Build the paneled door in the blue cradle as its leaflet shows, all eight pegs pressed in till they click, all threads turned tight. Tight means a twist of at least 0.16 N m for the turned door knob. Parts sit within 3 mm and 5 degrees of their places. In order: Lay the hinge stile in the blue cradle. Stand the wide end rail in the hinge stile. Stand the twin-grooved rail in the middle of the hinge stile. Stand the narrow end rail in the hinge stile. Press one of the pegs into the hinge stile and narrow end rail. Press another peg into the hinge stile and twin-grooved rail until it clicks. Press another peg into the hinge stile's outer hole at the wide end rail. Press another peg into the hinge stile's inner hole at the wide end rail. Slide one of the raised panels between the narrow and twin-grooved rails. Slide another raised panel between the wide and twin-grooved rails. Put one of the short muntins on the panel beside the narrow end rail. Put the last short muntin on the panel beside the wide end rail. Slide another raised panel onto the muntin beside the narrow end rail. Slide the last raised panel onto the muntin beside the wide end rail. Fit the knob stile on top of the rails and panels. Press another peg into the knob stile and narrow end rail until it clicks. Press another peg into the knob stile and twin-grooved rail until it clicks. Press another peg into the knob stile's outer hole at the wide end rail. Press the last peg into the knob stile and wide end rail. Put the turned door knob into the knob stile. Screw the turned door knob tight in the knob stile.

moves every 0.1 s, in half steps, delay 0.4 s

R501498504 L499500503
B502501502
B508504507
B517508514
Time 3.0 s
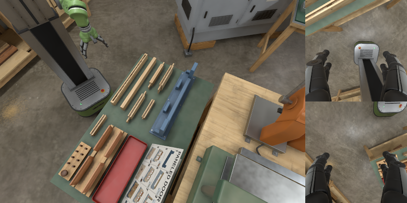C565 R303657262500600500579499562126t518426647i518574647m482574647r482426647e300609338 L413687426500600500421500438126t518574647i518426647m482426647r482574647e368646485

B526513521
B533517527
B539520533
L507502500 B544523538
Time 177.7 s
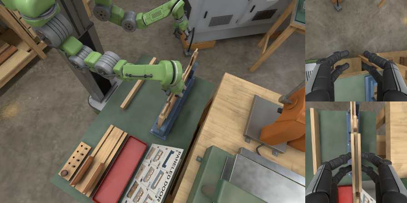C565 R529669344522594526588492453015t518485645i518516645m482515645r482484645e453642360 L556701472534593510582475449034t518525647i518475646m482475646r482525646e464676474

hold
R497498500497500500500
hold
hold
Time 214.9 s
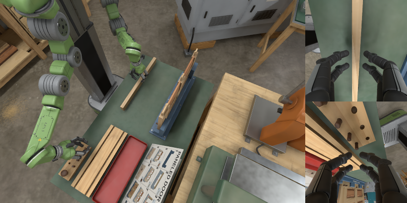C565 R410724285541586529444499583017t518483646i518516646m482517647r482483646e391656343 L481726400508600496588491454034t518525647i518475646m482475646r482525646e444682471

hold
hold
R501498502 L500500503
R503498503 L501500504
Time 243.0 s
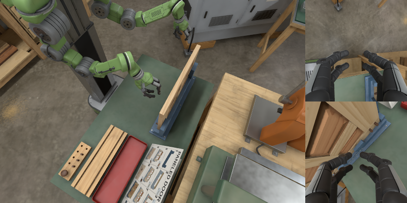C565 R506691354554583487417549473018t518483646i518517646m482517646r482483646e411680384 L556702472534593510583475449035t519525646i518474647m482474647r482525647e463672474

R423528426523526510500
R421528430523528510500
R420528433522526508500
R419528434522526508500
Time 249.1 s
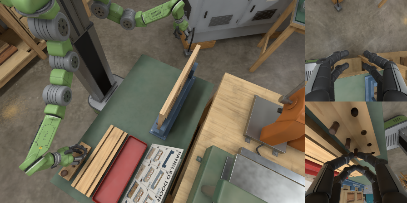C565 R406731278541587529442501581005t518489646i518510646m482506645r482495646e389669336 L556701472534593511583475449035t519525646i518474647m482474647r482525647e463672474

R500466503
R500482503
hold
hold
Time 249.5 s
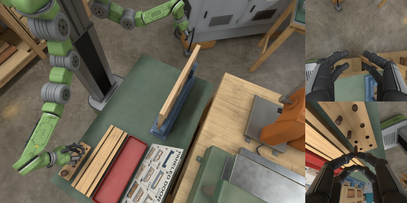C565 R406721278541587528442501582005t518489646i518510646m482506645r482495646e389665337 L556701472534593511583475449035t519525646i518474647m482474647r482525647e463672474

hold
R511496507497496500500
R523492512493494498500
R542486523487488497500
R558482530482484497500
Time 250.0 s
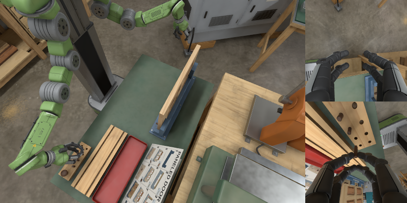C565 R406718278541587528442501581005t518489646i518510646m482506645r482495646e389663337 L556701472534593511583475449035t519525646i518474647m482474647r482525647e463672474

R574478538477480498500
R585476542476476496500
R588474545473474496500
R588474545473474496500
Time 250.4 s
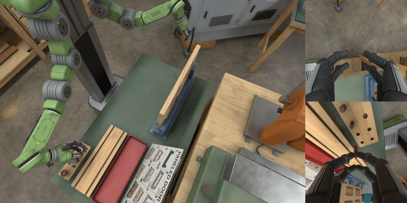C565 R411717280541588526438505578005t518489646i518510646m482506645r482495646e392664341 L555701472534593511583475449035t519525646i518474647m482474647r482525647e463672474

R586474546473474496500
R585474547476472496500
R581472550475472497500
R580472551473474496500
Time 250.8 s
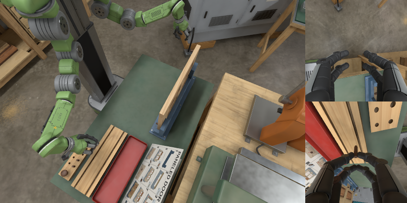C565 R426713287539590518428518567005t518489646i518510646m482506645r482495646e398670354 L556701472534593511583475449035t519525646i518474647m482474647r482525647e463672474

R577472551473474496500e511510542
R576472552473474496500e509504539
R572470555473474496500
R571470556475474494500
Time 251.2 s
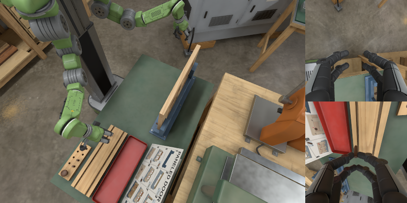C565 R447707298538592505416532543005t518489646i518510646m482506645r482495646e403674364 L556701472534593511583475449035t519525646i518474647m482474647r482525647e463672474

R569470557473472496500
R566470557473474496500
R564470557473474496500
R559470558473474496500
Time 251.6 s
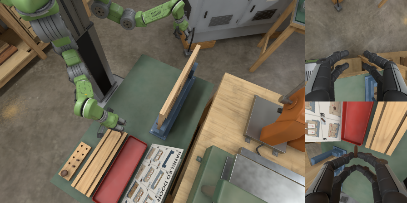C565 R461702307539592495411539522005t518489646i518510646m482506645r482495646e404676373 L556701472534593511583475449035t519525646i518474647m482474647r482525647e463672474

R558470559473474496500
R556470557473474496500
R555472558472474494500
R552472558474474493500
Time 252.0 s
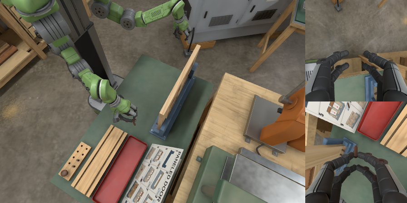C565 R478695320544589484410543492005t518489646i518510646m482506645r482495646e405677379 L556701472534593511583475449035t519525646i518474647m482474647r482525647e463672474

R552474558474474493500
R549474558472474494500
R546476558472476494500
R546478558472476494500
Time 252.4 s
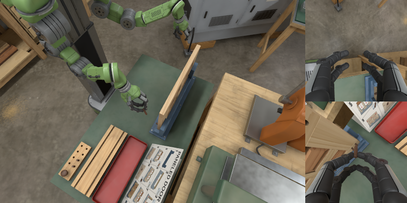C565 R491688333550583475415541467005t518489646i518510646m482506645r482495646e406678383 L556701472534593510583475449035t519525646i518474647m482474647r482525647e463672474

R546480558472476494500
R545480556472476494500
R544480554471476493500
R542484556471476493500
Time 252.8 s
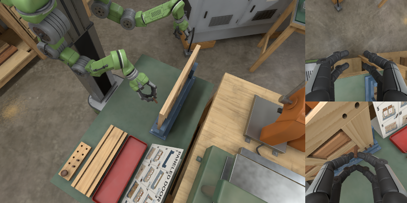C565 R503683345558575469425534444005t518489646i518510646m482506645r482495646e406679386 L556701472534593510583475449035t519525646i518474647m482474647r482525647e463672474

R542486556469476494500
R541484554469478494500
R536488548475482494500
R530490540478484495500
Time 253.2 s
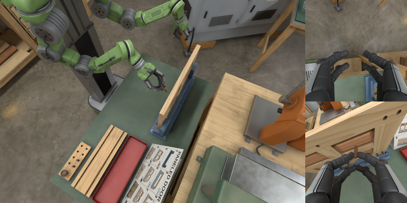C565 R513678357566566464438522425005t518489646i518510646m482506645r482495646e408680388 L556701472534593510583475449035t519525646i518474647m482474647r482525647e463672474

R521494529483488495500
R514494520489492496500
hold
hold
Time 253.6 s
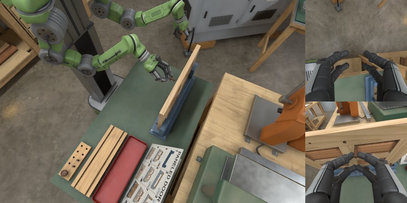C565 R523675368574555462451507413005t518489646i518510646m482506645r482495646e411681390 L556701472534593510583475449035t519525646i518474647m482474647r482525647e463672474

R497500500
hold
hold
R497498500
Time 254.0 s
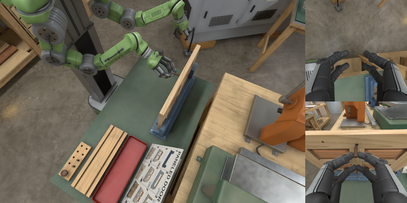C565 R527674373578550462456500410005t518489646i518510646m482506645r482495646e412682391 L556702472534593510583475449035t519525646i518474647m482474647r482525647e463672474

R496498498
R495498497
hold
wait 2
R499500498
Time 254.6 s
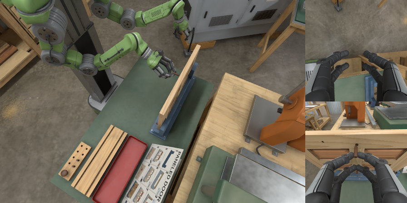C565 R527674373578550462456500410005t518489646i518510646m482506645r482495646e411682391 L556702472534593510583475449035t519525646i518474647m482474647r482525647e463672474

R500500497
R502500496
R506500495
R508500494
R508500494
R508498494
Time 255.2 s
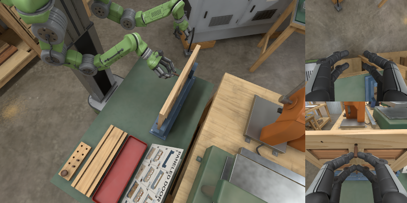C565 R527674372578550462456500410005t518489646i518510646m482506645r482495646e411682391 L556702472534593510583475449035t519525646i518474647m482474647r482525647e463672474

R508498494
R506498495
R507498497
R507498497
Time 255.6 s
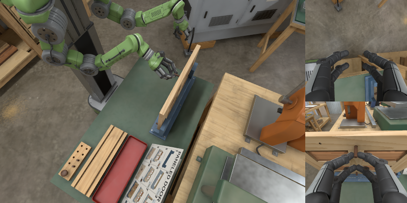C565 R529675371578550462456500410005t518489646i518510646m482506645r482495646e413681391 L556702472534593510583475449035t519525646i518474647m482474647r482525647e463672474

R505498496
hold
hold
hold
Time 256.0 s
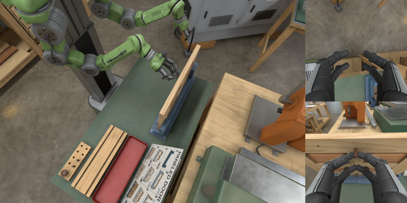C565 R531675370578550462456500410005t518489646i518510646m482506645r482495646e415681391 L556701472534593510583475449035t519525646i518474647m482474647r482525647e463672474

Rt500506497i500491496m500492496r500508496
R499500498t500501500i500499500m500499500r500501500
Rt500499500i500501500m500501500r500499500
Rt500498500i500501500m500501500r500498500
R496498501t500498500i500502500m500502500
R493498503t500498500i500502500m500502500r500498500
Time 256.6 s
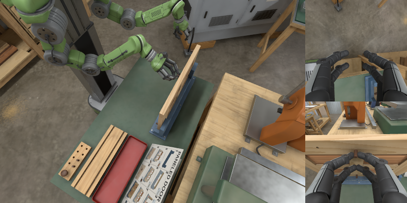C565 R532675369578550462456500410005t518489646i518510646m482506645r482495646e416681390 L556701472534593510583475449035t519525646i518474647m482474647r482525647e463672474

R488498504t500497500i500503500m500503500r500497500
R488498504t500499500m500505500r500493500
R488498504m500505501
R490498503i500501500m500504501
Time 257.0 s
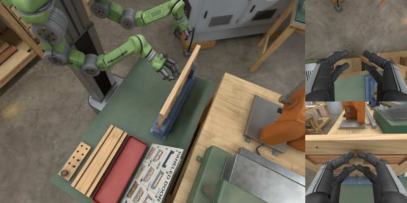C565 R532675369578550462456500410010t518487647i518512647m482508646r482492646e416681390 L556702472534593510583475449035t519525646i518474647m482474647r482525647e463672474

R490498503t500504500i500495500m500496501r500503501
R491498505t500505500r500504501
R491498505t500505500i500494500m500494500r500504500
R493498503t500505500i500494500m500494500r500506500
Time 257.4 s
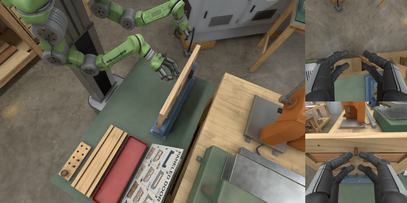C565 R530675370578550462456500410014t518485647i518515647m482512646r482487646e414681391 L556701472534593510583475449035t519525646i518474647m482474647r482525647e463672474

R496498501t500505500i500494500m500495500r500506500
R502498496t500505500r500505500
R508498494t500503499i500495498m500494498r500505498
R508500494t500507497i500490495m500490495r500510495
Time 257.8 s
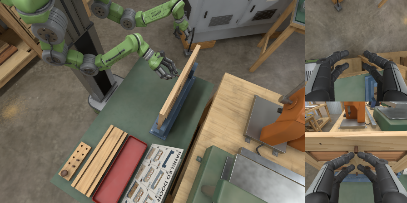C565 R529674371578550462456500410006t518489647i518511647m482510647r482489647e413681391 L556702472534593510583475449035t519525646i518474647m482474647r482525647e463672474

R508500494i500489495m500488495
R509500492r500510496
R512500493
R515500490
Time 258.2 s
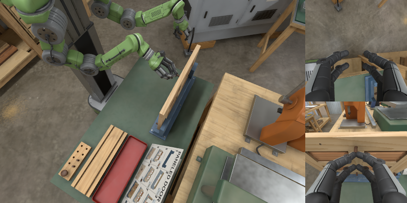C565 R529674371578550462456500410000t518494647i518507648m482506648r482493647e414681391 L556701472534593510583475449035t519525646i518474647m482474647r482525647e463672474

R518500488
R502502499
R502504499
Rm500490495
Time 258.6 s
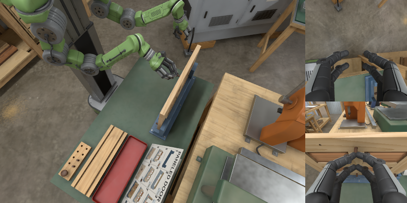C565 R530674371578550462456500410000t518494646i518506647m482505647r482493647e415681391 L555701472534593510583475449035t519525646i518474647m482474647r482525647e463672474

Rt501507497i500488495m500488494r500512495
Rt501508497i500487495m500486494r500513494
Rt501509496i500485494m500485493r500514493
R505502496t500510495i500484493m500484492r500516492
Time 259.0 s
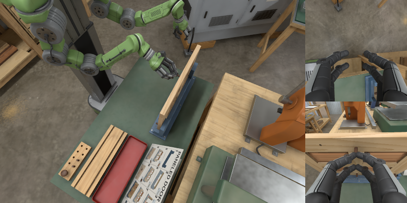C565 R530674371578550462456500410000t518495646i518506646m482505647r482493647e414681391 L555701472534593510583475449035t519525646i518474647m482474647r482525647e463672474

R499500498t500511495i500483492m500483491r500517492
R491496502t500512494i500481491m500482490r500518491
R481496502503502503500
R468494498507504502500i500482491m500483490
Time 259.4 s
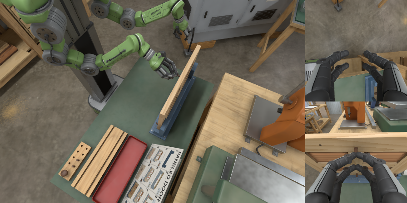C565 R530674371578549462456500410000t518495647i518506647m482504647r482493647e414681391 L555701472534593510583475449035t519525646i518474647m482474647r482525647e463672474

R456494487514508502500t501507496i500488493m500489493r500512493
R453500471520512502500t501497499i500500498m500502498r500500498
R457508453524514504500t500490500i500510500m500511500r500491500
R458514439528518506500t500489501i500511501m500511501r500490501
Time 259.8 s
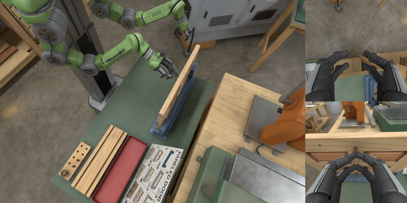C565 R528674371577551462455501411000t518495646i518505647m482504647r482493647e413681391 L556702472534593510583475449035t519525646i518474647m482474647r482525647e463672474

R459518433531522506500t500492501m500509501
R458518431531522506500
R458518431529522505500i500502500r500498500
R456518433529524505500
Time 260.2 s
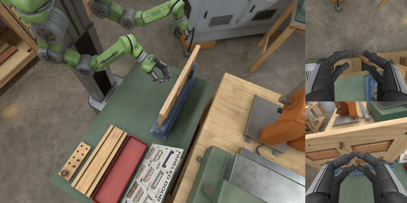C565 R518675363573558464448513416006t518488646i518510646m482510646r482490646e409681389 L556701472534593510583475449035t519525646i518474647m482474647r482525647e463672474

R453520435531524506500
R451522437531524506500
R451524437528524506500
R450524435528526506500
